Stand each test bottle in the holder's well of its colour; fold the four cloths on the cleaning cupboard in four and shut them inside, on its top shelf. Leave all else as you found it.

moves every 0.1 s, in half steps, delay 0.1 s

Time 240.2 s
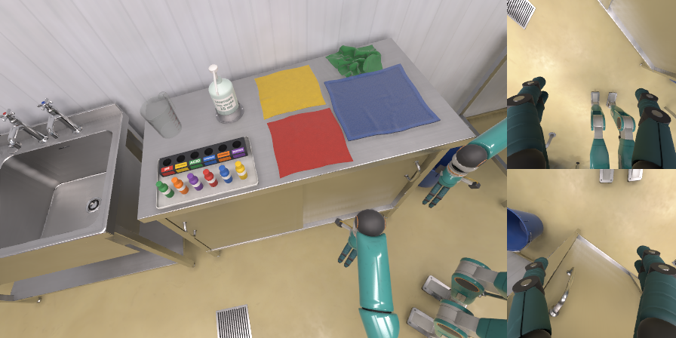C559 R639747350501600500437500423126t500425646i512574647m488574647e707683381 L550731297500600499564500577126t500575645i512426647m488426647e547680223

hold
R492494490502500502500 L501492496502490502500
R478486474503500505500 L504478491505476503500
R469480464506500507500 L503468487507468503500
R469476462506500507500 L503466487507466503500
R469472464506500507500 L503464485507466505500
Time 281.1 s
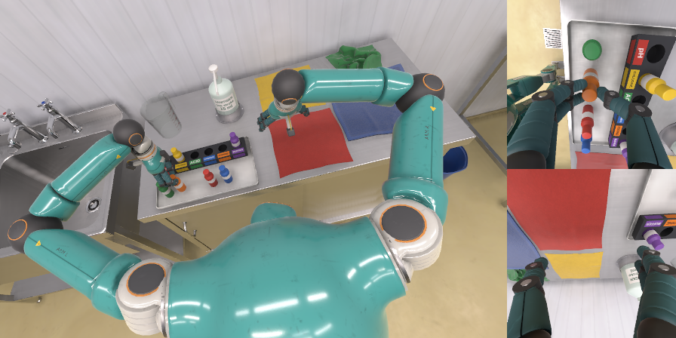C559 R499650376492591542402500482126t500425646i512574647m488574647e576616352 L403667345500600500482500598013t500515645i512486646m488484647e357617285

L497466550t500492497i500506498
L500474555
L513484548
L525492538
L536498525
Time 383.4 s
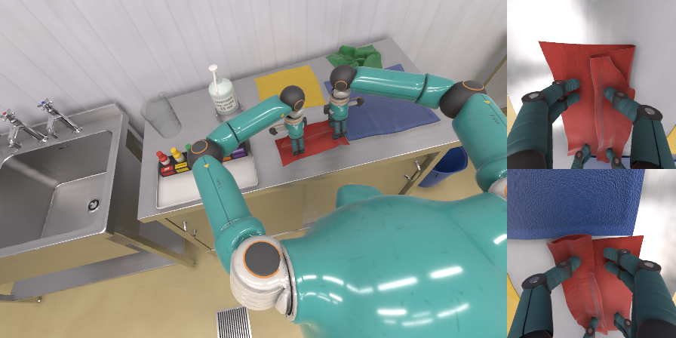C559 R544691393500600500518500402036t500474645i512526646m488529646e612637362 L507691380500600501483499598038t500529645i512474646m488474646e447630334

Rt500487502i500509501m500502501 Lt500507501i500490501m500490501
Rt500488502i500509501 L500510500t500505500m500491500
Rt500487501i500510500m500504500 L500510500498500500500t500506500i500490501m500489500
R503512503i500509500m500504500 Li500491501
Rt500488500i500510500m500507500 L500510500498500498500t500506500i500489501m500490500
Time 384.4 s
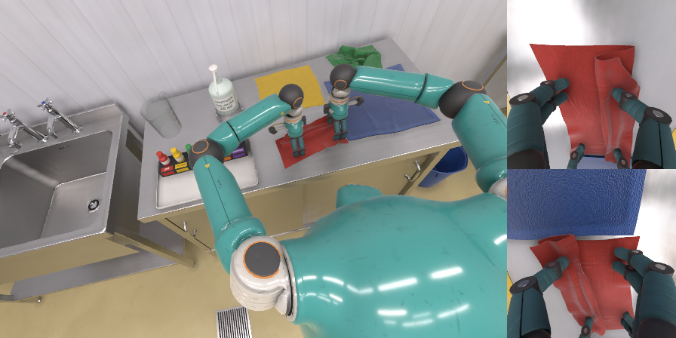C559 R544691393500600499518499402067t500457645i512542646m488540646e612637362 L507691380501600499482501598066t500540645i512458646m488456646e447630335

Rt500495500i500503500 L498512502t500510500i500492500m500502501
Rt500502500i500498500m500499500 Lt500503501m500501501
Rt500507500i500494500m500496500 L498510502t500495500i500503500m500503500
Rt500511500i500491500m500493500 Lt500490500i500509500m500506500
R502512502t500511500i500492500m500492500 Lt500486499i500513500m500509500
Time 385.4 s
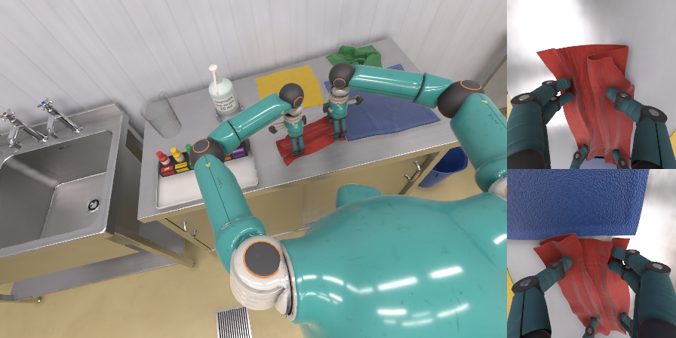C559 R544691394501600498518498402056t500463645i512537646m488534646e611636363 L507691380500600498482502598051t500531644i512462646m488464646e448630335

R500496502498500500500t500492500i500506500m500508500 L498494502t500511501i500497500m500495500
Rt500490500i500508500m500508500 Lt500512500i500493500m500492500
R500500502t500494500i500506500m500506500 Lt500507500
R500502500500500500500t500494500i500507500m500506500 L500502500t500507500i500493500m500493500
R500502500t500495500i500506500m500506500 Lt500505500i500493500m500493500
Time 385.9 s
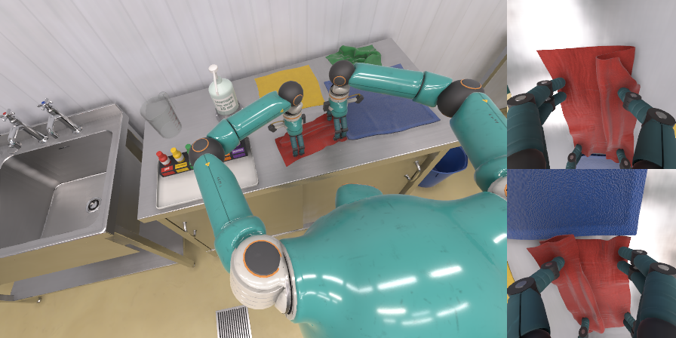C559 R544689395501600497518497402081t500450645i512548646m488548647e611636363 L507689381500600498482502598080t500550646i512453647m488453647e448629335

Rm500505500 L500502502t500504500
R500502502t500495500i500505500m500506500 Lt500505500i500494500m500494500
Ri500504500
Rt500495500i500505500m500505500 Lt500505500i500495500m500495500
R498504500i500504500
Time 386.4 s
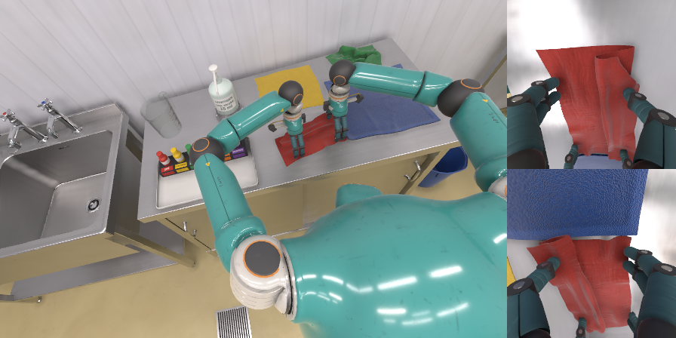C559 R544689395501600498518497402095t500443646i512555647m488556647e611636363 L507689381500600498482502598095t500557646i512444647m488444647e448629335

Rt500495500i500505500m500505500 L498502502t500505500i500495500m500495500
hold
R500502502t500495500i500505500m500505500 Lt500505500i500495500m500495500
hold
Rt500495500i500505500m500505500 Lt500505500i500495500m500495500
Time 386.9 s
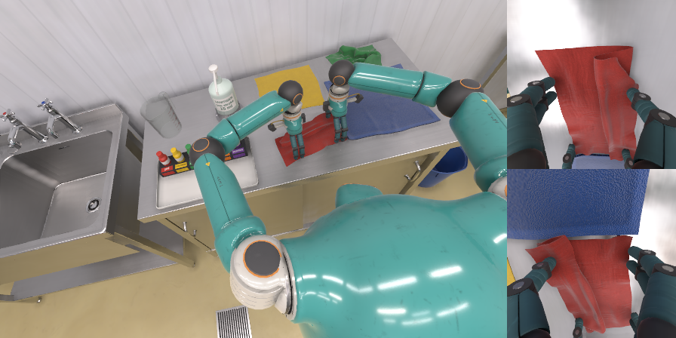C559 R544690395501600498518497402107t500437646i512562647m488562647e610636363 L507689381500600498482502598107t500563646i512439647m488438647e448629335

L500502502
R500502500502500500500t500495500i500505500m500505500 Lt500505500i500495500m500495500
R500502502 L500502500502500500500
L500502500
hold
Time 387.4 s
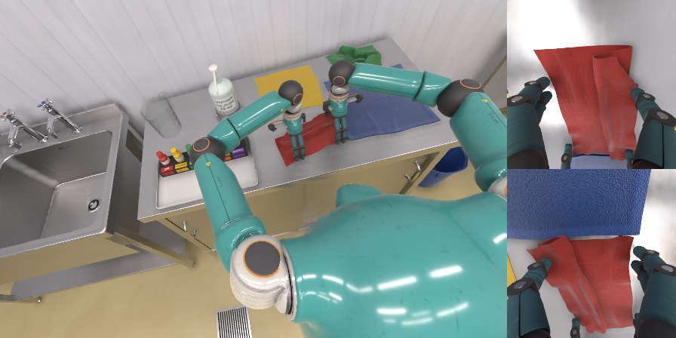C559 R544690395501600498518498402122t500430646i512569647m488569647e610636363 L507690382501600498482502598122t500570646i512431647m488431647e448629335

R498502500t500498500i500502500m500502500 L500504500t500502500i500498500m500498500
R498508500 L500508500
R500512500 L500510500
R502512500 L500512500
R502512500t500497500i500503500m500503500 L500512500t500503500i500497500m500497500
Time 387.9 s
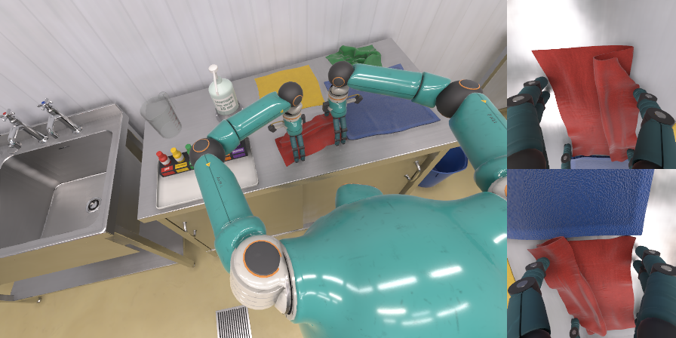C559 R544691396501600499518499402126t500427645i512571647m488571647e610636363 L507691382501600499482501598126t500572646i512429647m488429647e448630335

R500514500t500497500 L500514502t500503500
R500512502m500502500 Lt500502500
L498512500
R502512502 Lt500498501
Rt500503502 Li500501500
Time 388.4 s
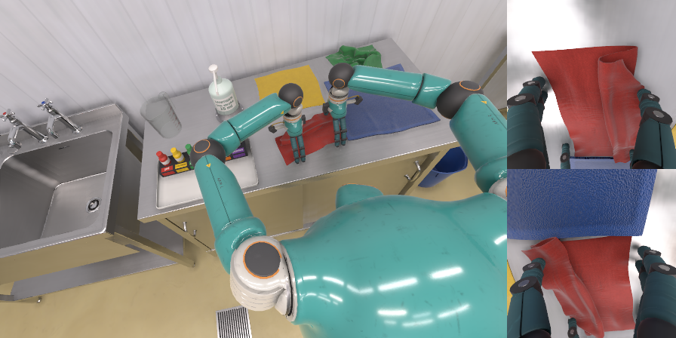C559 R544691396500600500518500402126t500422644i512575646m488575646e610637362 L507692382501600500482500598126t500578644i512425647m488425647e448630335

Rt500504502 Lt500497502m500501500
R502510502t500505503i500499501 L498510500t500496502
Rt500506503m500499501 Lt500495503
Rt500507503 Lt500494502
Ri500498500m500498500 Lt500494502
Rt500507502m500498500 Lt500494502
Rt500508503
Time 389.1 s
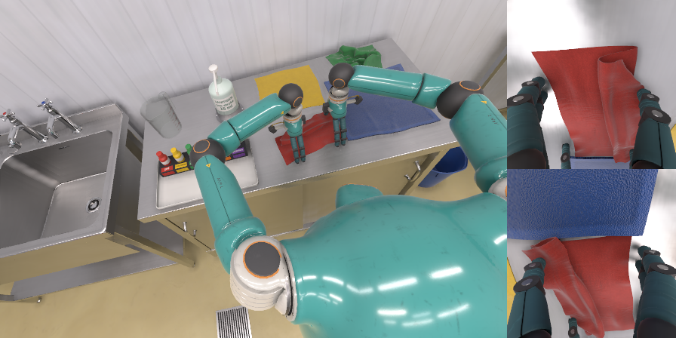C559 R544691396500600500518500402126t500422645i512575646m488575646e610637362 L507692382501600500482500598126t500577645i512425646m488425646e448630335

R502504500m500498501 L498502498t500493502
R502492500t500509503 L498492498496500501500t500493503
R502480500i500498501 L498480500i500502500
R500472500t500506502i500500501m500501500 L500472500t500496502i500501500
R500476500498500500500t500498500i500501500m500501500 L500476500t500501499
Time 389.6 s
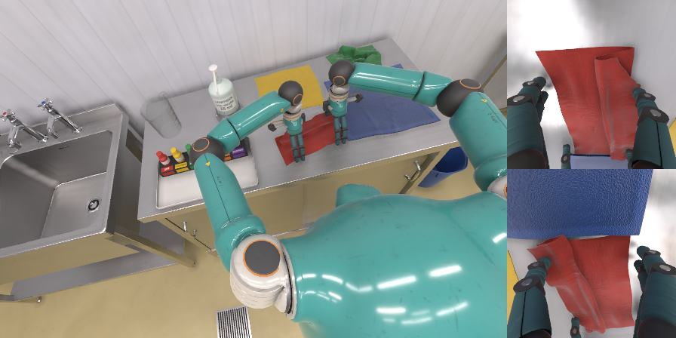C559 R544689396501600499518499402126t500430647i512573647m488573647e610636363 L507689382500600499482501598126t500571647i512427647m488426647e448629335

Rt500495499 L500490500t500504498i500499500
Rt500495498 L500500500
R500502500
hold
Lt500501500
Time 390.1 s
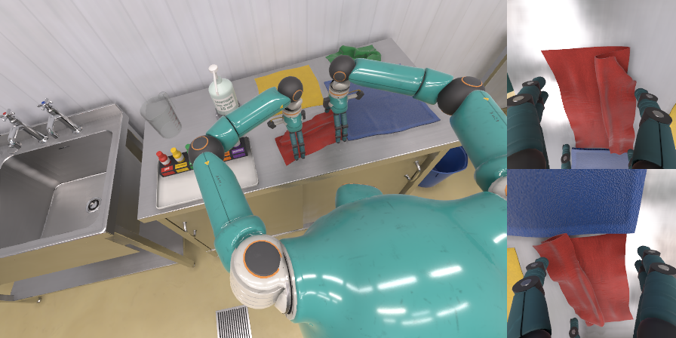C559 R544686396500600498518498402126t500426646i512574647m488574647e610634363 L507686382500600499482502598126t500574645i512426646m488426647e448628335

Rt500499500
R500504500 L500504500
hold
L500504500
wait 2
R502502498t500504500i500496500m500496500 L499502496t500496500i500504500m500504500
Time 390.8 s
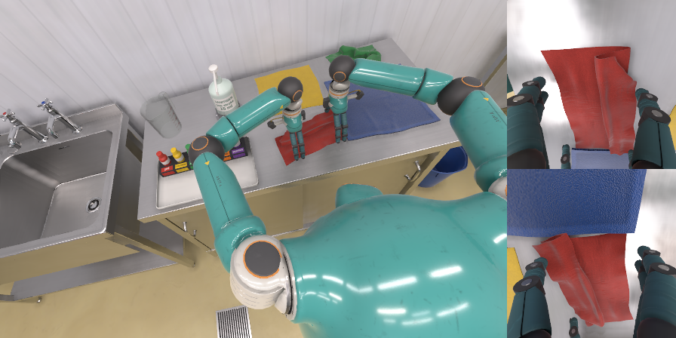C559 R544686396500600498518498402126t500425646i512574647m488574647e610634363 L507687382500600498482502598126t500575645i512426647m488426647e448628335

Rt500512500i500488500m500488500 L497500495t500488500i500512500m500512500
R502502498i500488500 L496500493t500488500i500512500m500512500
R502500498t500510499i500489499m500490499 L496500493t500490500i500511500m500511500
R502500498t500507499i500489499m500490499 L497500495t500493500i500511500m500511500
R502500498t500506500i500489500m500489500 L497500495t500494500i500511500m500511500
